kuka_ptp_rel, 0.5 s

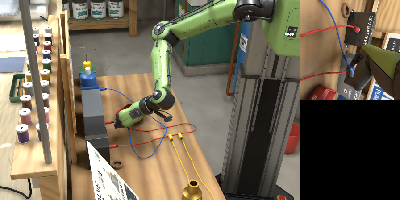R joints -32 57 100 -86 43, 197 -601 74, -64 -52 -57, 72 -67 -19, 2, tips 19 34 107, 18 58 108, 6 45 63, -10 43 55. Torso joints 768. Base. Camera 1408 -357 949, -84 -9 -53, -12 99 2

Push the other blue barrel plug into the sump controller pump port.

PTP_REL {A1 -8.59, A2 5.95, A3 3.05, A4 10.34, A5 -7.52}
GRIP(0.2)
